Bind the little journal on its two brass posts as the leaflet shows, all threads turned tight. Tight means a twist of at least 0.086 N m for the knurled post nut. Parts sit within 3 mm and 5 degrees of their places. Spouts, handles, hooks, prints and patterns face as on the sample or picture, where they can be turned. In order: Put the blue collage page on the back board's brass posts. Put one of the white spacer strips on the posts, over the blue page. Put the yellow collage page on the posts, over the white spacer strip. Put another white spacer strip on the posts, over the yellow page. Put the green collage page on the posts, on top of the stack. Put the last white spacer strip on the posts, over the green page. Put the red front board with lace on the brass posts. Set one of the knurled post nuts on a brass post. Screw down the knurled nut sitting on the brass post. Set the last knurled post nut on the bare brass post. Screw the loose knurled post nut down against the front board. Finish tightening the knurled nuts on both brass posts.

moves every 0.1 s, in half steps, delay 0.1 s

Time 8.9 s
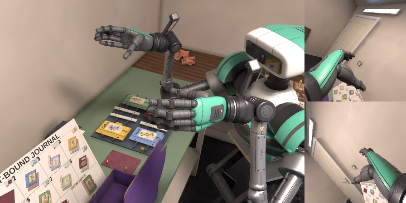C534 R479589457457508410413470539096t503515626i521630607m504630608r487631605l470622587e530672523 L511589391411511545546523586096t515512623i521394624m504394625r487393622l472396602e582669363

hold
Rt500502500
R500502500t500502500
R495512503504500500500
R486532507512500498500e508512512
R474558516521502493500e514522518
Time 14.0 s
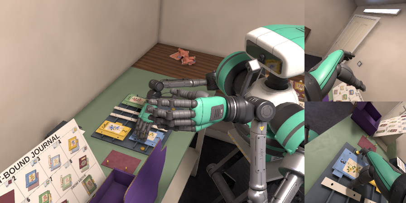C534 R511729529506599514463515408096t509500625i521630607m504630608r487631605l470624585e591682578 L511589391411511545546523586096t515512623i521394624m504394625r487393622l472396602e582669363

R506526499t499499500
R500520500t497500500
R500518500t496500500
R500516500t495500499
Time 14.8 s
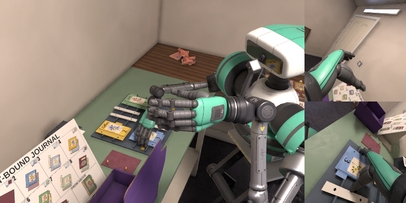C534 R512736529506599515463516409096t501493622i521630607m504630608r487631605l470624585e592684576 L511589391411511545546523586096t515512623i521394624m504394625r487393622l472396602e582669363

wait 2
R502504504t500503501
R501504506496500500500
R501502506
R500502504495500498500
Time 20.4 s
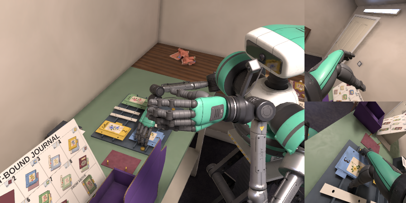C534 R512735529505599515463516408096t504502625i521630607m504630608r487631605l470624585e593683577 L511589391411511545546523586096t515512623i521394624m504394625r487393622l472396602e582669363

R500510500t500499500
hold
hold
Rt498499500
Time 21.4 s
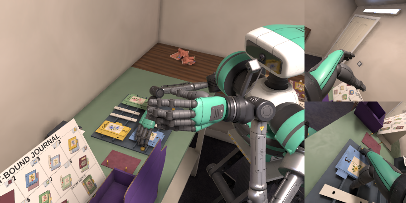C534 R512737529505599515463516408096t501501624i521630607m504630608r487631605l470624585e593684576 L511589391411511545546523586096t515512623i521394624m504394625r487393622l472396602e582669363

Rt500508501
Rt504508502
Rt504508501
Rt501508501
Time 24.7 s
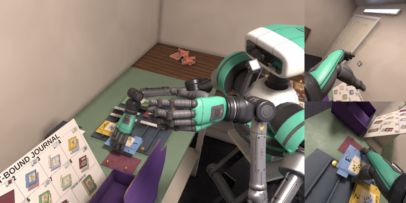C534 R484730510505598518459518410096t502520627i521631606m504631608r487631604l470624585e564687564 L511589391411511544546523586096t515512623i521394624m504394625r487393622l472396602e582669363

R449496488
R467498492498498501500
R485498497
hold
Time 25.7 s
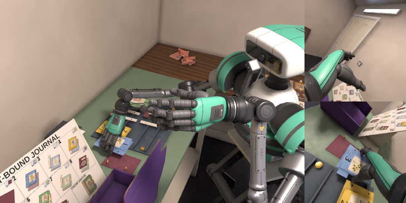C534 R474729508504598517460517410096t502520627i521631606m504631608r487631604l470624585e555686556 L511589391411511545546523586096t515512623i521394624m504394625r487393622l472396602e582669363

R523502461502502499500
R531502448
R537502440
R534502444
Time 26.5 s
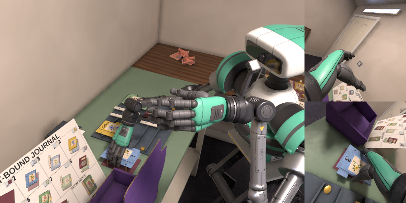C534 R485731491505598518459518411096t502520627i521631606m504631608r487631604l470624585e557690553 L511589391411511545546523586096t515512623i521394624m504394625r487393622l472396602e582669363

R502512499
R500512500
R500514500
R500514500
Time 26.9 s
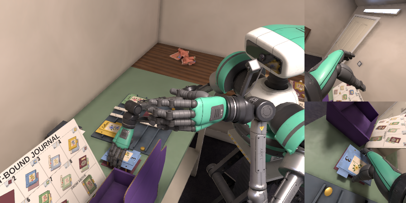C534 R485734491505598518459518411096t502520627i521631606m504631608r487631604l470624585e557691552 L511589391411511545546523586096t515512623i521394624m504394625r487393622l472396602e582669363

R500516500
R500518500
R500516500
R498512501
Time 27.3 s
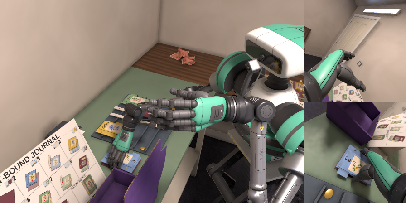C534 R485737490505598518459518410096t502520627i521631606m504631608r487631604l470624585e558692552 L511589391411511545546523586096t515512623i521394624m504394625r487393622l472396602e582669363

hold
hold
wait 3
R503498501
hold
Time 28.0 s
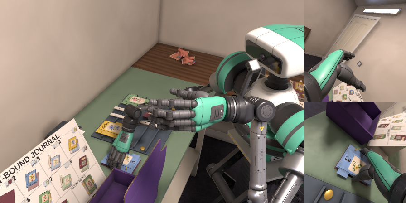C534 R485738491505598518459518410096t502520627i521631606m504631608r487631604l470624585e558692552 L511589391411511545546523586096t515512623i521394624m504394625r487393622l472396602e582669363

R501498502500502500500
hold
hold
Rt500504500i500498501
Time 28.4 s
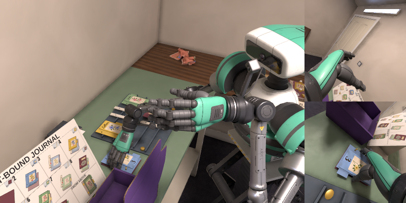C534 R485738491505598518458518411096t502520627i521631606m504631608r487631604l470624585e558692552 L511589391411511545546523586096t515512623i521394624m504394625r487393622l472396602e582669363

Rt500501500i500499500l500500499
R499500498t500499500i500501500
Rt500499500i500500501l499502498
R500498496t500498500i500500501l499503496
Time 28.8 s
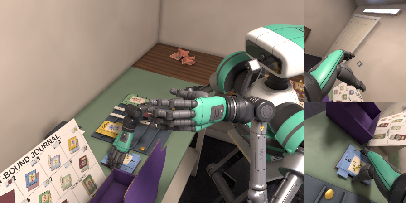C534 R485738491505598518458518411096t502519626i521631606m504631608r487631604l470622587e558692552 L511589391411511545546523586096t515512623i521394624m504394625r487393622l472396602e582669363

R500494496t500498500i500499500l499504495
R499488498t503484498i500499500l499502497
R499482498t506470494
R499466498t506459486
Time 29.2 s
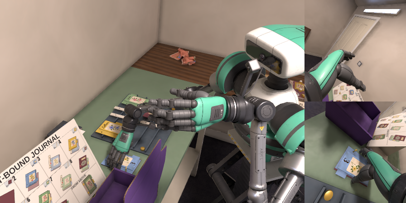C534 R485737490505598518459518411096t503514626i521631606m504630608r487631604l469625583e558692552 L511589391411511545546523586096t515512623i521394624m504394625r487393622l472396602e582669363

R499448498t507464484
R500430500t507476487l500500501
R502422499t506488492e482488500
R502430499t503494495e483490498
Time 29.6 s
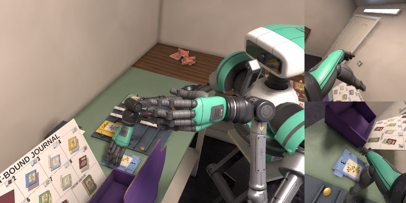C534 R484729490505598518458518411096t510473613i521630606m504630608r487631604l469625583e556690552 L511589391411511545546523586096t515512623i521394624m504394625r487393622l472396602e582669363

R500448500
R500470500
hold
hold
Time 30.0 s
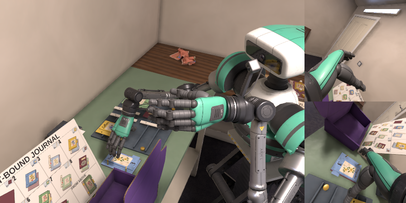C534 R484716490505598518458518411096t514464606i521630606m504630608r487631604l469625583e553688552 L511589391411511545546523586096t515512623i521394624m504394625r487393622l472396602e582669363

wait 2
Ri500499501
Rt501502502i499496504m500493503r500498501
Rt501508508i496489510m500462507r499481508l501493508
Rt502516513i495482514m501428491r500434503l504462522
Rt498521514i495480513m502427467r502419477l508426508
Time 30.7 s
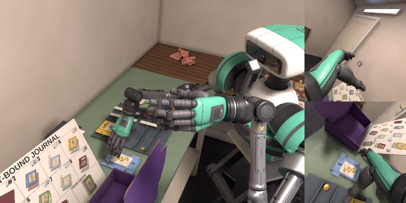C534 R484716490505598518458518411096t515465607i521628609m504626610r487629605l469625584e553688552 L511589391411511545546523586096t515512623i521394624m504394625r487393622l472396602e582669363

Rt500516509i497485508m502453460r503435453l508424473
Rr502472460l506454456
Rm501496491r501494481l502487470
Rm500499498
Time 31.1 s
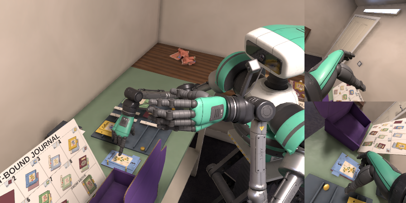C534 R485716490505598518458518411074t515487622i515607623m506544576r489541572l478539573e553688552 L511589391411511545546523586096t515512623i521394624m504394625r487393622l472396602e582669363

R499500503501500502500t499508502i500498501r501500498l501500495
R499498516498500510500t499514502i500493502
R499496532496500522500t500516501i500488501
R499494559492500538500t500512500i500488501
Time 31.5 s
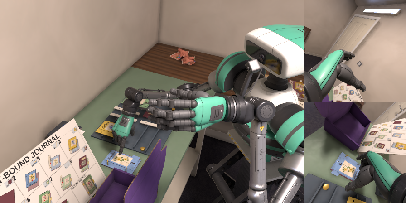C534 R484716490504598518458518411068t515491624i515604624m506543575r490540567l479539561e554688554 L511589391411511545546523586096t515512623i521394624m504394625r487393622l472396602e582669363

R498492582491500552500t500510500i500489500
R493492600491498552500t500511500i500489500e607486580
R490494611494498541500t500514500i500489500e597484560
R483498619499500525500t500512500i500489500
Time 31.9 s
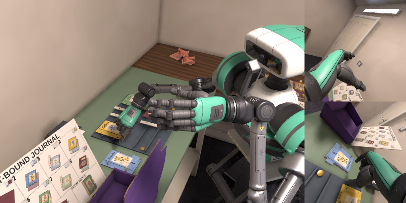C534 R482715506471595511456497410041t515510625i515587626m506543575r490540566l479539559e572687569 L511589391411511545546523586096t515512623i521394624m504394625r487393622l472396602e582669363

R480500623501502511500t500510500i500488500
R479500624t500508500i500488500
R480504623502500495500t500509500i500487500
R479512617497500481500t500510500i500487500
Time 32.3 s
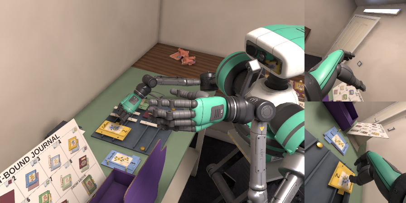C534 R478714531461591510456491410020t515523625i515573626m506543574r490540566l479539559e583682576 L511589391411511545546523586096t515512623i521394624m504394625r487393622l472396602e582669363

R480520605492500468500t500502499i500496499
R478524592490500458500t501507498i501492498m500500497r500500497l500501498
R479526581488502455500t500503500i500497500m500501500r499500500l500501500
R485520562490502463500t500501500i500497500
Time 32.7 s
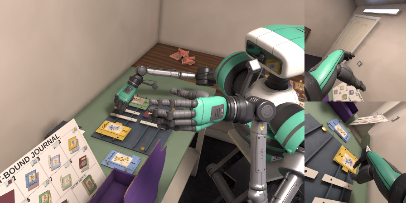C534 R475719553479598506456496410007t515530624i516562625m506543574r490540566l479539559e575676578 L511589391411511545546523586096t515512623i521394624m504394625r487393622l472396602e582669363

R491514543493500474500t500503499i500496499m500500498r500501498l500500499
R498506522498500488500t500499500i500501500m500500501r500500501l500499501
Rt500503499i500497499m500499500r501500500l500499500
Rt500499501i500503501m500500502r500500502l500500501
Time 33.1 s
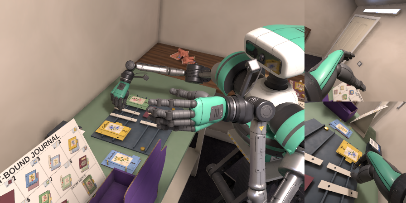C534 R473722563499600500455500411001t515534623i516557624m506544573r490541564l479539558e563672575 L511589391411511544546523586096t515512623i521394624m504394625r487393622l472396602e582669363

Rt500501500i500499500
Rt500504499i500497499m500500498r500500498l501501498
Rt500499500i500501500m500499500r500499500l501500500
R500500500t500503499i500498499m500500499r500500499l500500499
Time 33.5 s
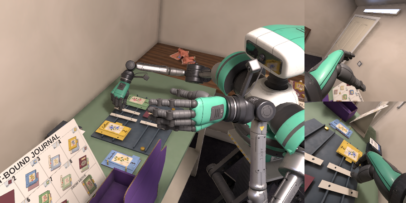C534 R473722563499600501455500411000t515535624i516557625m506544574r490540566l479539559e563672576 L511589391411511545546523586096t515512623i521394624m504394625r487393622l472396602e582669363

Rt500503499i500498499m500500497r500500497l500500498
Rt501506499i501495499m500500497r500500497
R500506500499500498500t501507498i501494498m500500497r500500497l501501498
R502514499m500500497r500500497l501501498
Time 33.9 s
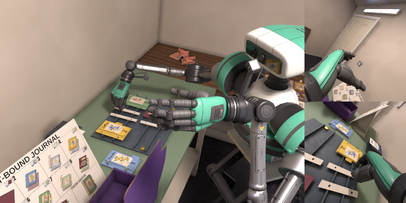C534 R473722563499600501455500411000t516539622i517553623m506543571r490540563l479540556e563672576 L511589391411511545546523586096t515512623i521394624m504394625r487393622l472396602e582669363

R501526497t499494502i499507502m500500502r500500502l500500502
R501534497498502501500m500500502r500500502l500500502
R502532499r500499503
R502526499m500500502r500500502l500500502
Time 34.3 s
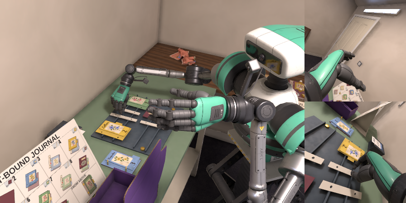C534 R473728562500600500454500411000t515535624i516558625m506544572r490540564l479540557e563674574 L511589391411511545546523586096t515512623i521394624m504394625r487393622l472396602e582669363

R502518499m500500502
R500512500m500500502
Rr500501501l500499501
hold
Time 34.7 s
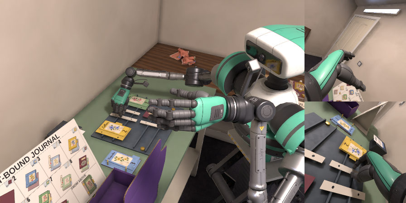C534 R474731562500600499454499411002t515534624i516559625m506544574r490540565l479540559e563676573 L511589391411511545546523586096t515512623i521394624m504394625r487393622l472396602e582669363

hold
R500500500
R499502503502500499500
R499506503
R498506501
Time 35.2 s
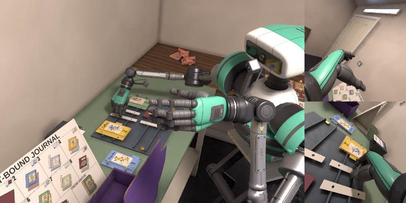C534 R473732563500600500454500411003t515534624i516559625m506544574r490540566l478539560e563676573 L511589391411511545546523586096t515512623i521394624m504394625r487393622l472396602e582669363

R500506500
R500504500
hold
hold
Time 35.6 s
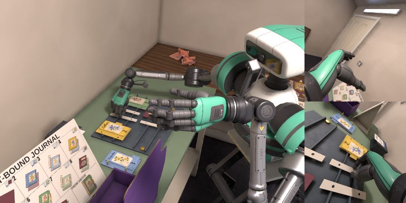C534 R473733563500600500454500411002t515534624i516559625m506544574r490541566l478539560e562676573 L511589391411511545546523586096t515512623i521394624m504394625r487393622l472396602e582669363

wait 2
R500502500i499500500
hold
R502502499
hold
R500502500
hold
Rt500505500i500496500
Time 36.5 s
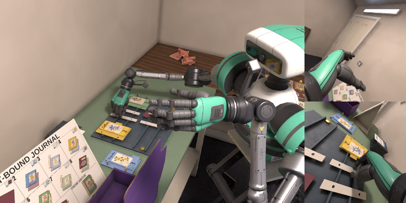C534 R473733563500600500454500411002t515534624i516559625m506544574r490541566l478539560e562676573 L511589391411511545546523586096t515512623i521394624m504394625r487393622l472396602e582669363

hold
Ri500495500
Rt501506500i501494500
Rt501506500i501493500
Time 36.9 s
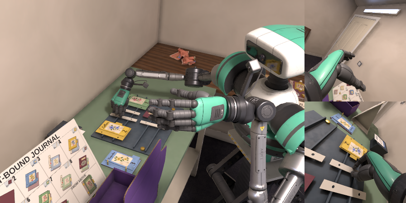C534 R473733563500600500454500411000t514537625i516557626m506544574r490541566l478539560e562676573 L511589391411511545546523586096t515512623i521394624m504394625r487393622l472396602e582669363

Rt501506500
Rt500507498i501491498
Rt501511496i502488496m500500497r500500497l501500498
Rt502514494i503485494
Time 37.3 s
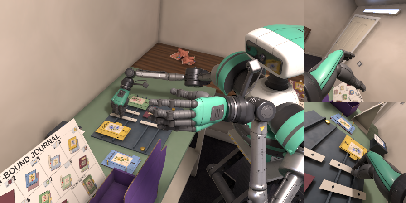C534 R473733562500600500454500411000t515539625i516554626m506544574r490541566l478539560e562676573 L511589391411511545546523586096t515512623i521394624m504394625r487393622l472396602e582669363

Rm500500497l501500497
Rm500500497r500500497l501500497
Rm500500497
hold
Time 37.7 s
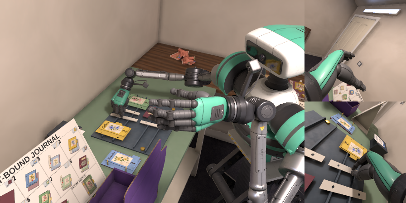C534 R473733562500600500454500411000t514538625i518553626m506544570r491540562l479539556e562676573 L511589391411511545546523586096t515512623i521394624m504394625r487393622l472396602e582669363

Rt502515495m500500497r499500497l500500498
hold
Rm500500497l500500498
R501504502m500500497r500501497l500501498
R500496500
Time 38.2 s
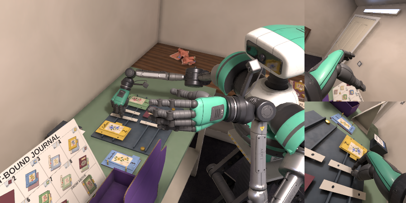C534 R473733562500600500454500411000t514538625i518553626m506544566r490540559l479539554e562676573 L511589391411511545546523586096t515512623i521394624m504394625r487393622l472396602e582669363

R502482499
R502462490501500506500m500501499r500501499l500501499
R502442474503500519500
R504432446507502535500
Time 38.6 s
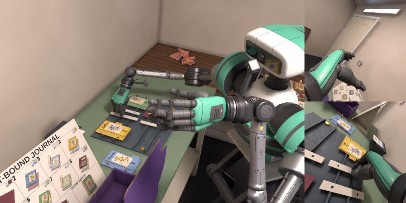C534 R473730562500600500454500411000t514538625i518553626m506544564r490541557l479540552e564675574 L511589391411511545546523586096t515512623i521394624m504394625r487393622l472396602e582669363

R505428419510502549500r500502499l500501499
R506436398508504550500
R503452384501504540500
R499472377493502526500
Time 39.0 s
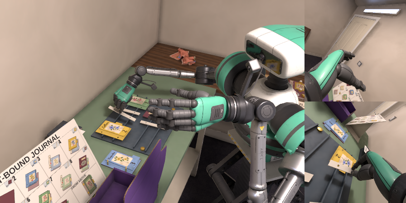C534 R473715547469595507454491412000t514538625i518553626m506545563r490543556l478542551e578677579 L511589391411511545546523586096t515512623i521394624m504394625r487393622l472396602e582669363

R495488372488502511500e488532472
R493500373485502501500e468532465
R493508378486502494500e458532459
R494522388491502482500e446530452
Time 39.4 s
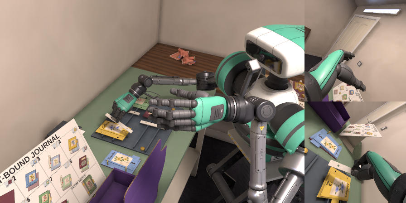C534 R472711521459591501453480414000t514538625i518553626m506545563r490543556l478542551e577683574 L511589391411511544546523586096t515512623i521394624m504394625r487393622l472396602e582669363

R491536401495502469500e432524443
R489546413499502460500e425518433
R490552424502502456500
R492546437502502461500
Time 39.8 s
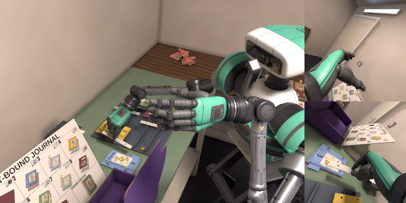C534 R471717502474597498449485415000t514538625i518553626m506545563r490543556l478542551e563688562 L511589391411511544546523586096t515512623i521394624m504394625r487393622l472396602e582669363

R495532455500502470500
R498516474501500484500
R500506491501500493500
hold
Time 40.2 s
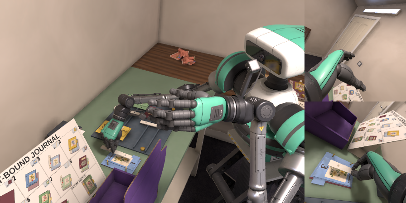C534 R470726489500600500446500416000t514538625i518553626m506545563r490543556l478542551e553689551 L511589391411511544546523586096t515512623i521394624m504394625r487393622l472396602e582669363

hold
hold
hold
R501500493
R503502485
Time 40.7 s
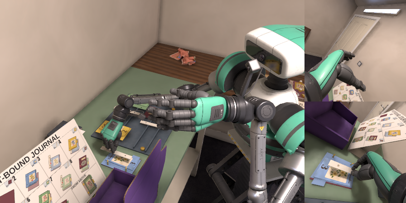C534 R470726489501600500446500416000t514538625i518553626m506545563r490543556l478542551e553689551 L511589391411511545546523586096t515512623i521394624m504394625r487393622l472396602e582669363

R506502472498500501500
R506500463
R507502458498500501500
R507502458498502501500
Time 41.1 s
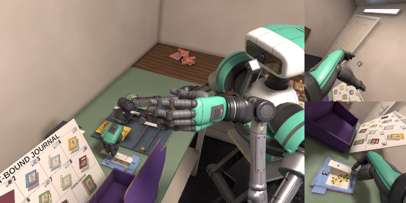C534 R471726483500600499446499416000t514538625i518553626m506545563r490543556l478542551e552690549 L511589391411511545546523586096t515512623i521394624m504394625r487393622l472396602e582669363

R505506470
R503506480498500501500
R503510492
R501512497
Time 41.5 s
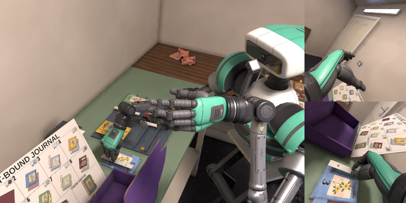C534 R472727477500600498446498416000t514538625i518553626m506545563r490543556l478542551e552691546 L511589391411511545546523586096t515512623i521394624m504394625r487393622l472396602e582669363

R500514500
R500514500
R500514500
R500516500
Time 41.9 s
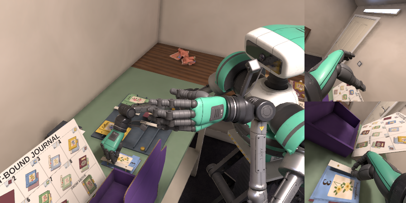C534 R472731477500600498446498416000t514538625i518553626m506545563r490543556l478542551e553692545 L511589391411511545546523586096t515512623i521394624m504394625r487393622l472396602e582669363

R500520500
R501520502
R500516500
R500510500
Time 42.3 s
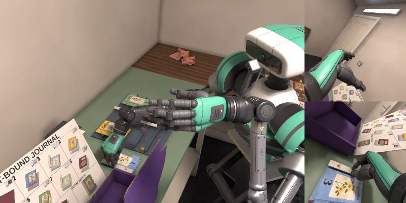C534 R472735477500600498446498416000t514538625i518553626m506545563r490543556l478542551e553693545 L511589391411511545546523586096t515512623i521394624m504394625r487393622l472396602e582669363

hold
hold
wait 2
Ri501486495
Rt502509497i500491497m500500502r500499502l500499501
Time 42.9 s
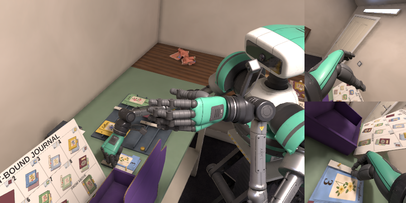C534 R472735477500600498446498416000t514538625i518553626m506545563r490543556l478542551e554693544 L511589391411511545546523586096t515512623i521394624m504394625r487393622l472396602e582669363

Rt501499499i498502499m500499507r500499504l501498505
Rt500491499i497510499m500500508r500497508l500499506
Rt501491499i498512499m500500506r500499505l501498507
Rt500492500i498510500m500500505
